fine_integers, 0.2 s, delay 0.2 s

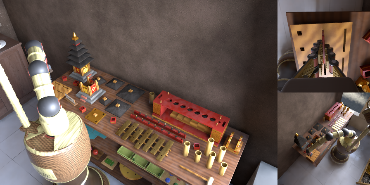R 546 514 87, 1 0 -100, 98 -18 1, 4. Base. Camera -657 -854 1422, 68 29 -67, 37 -93 -2
54642,51413,8680,24166,20047,101,417,0,0,0

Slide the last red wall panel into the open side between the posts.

54739,51000,11284,24337,19831,86,0,5,1,-1
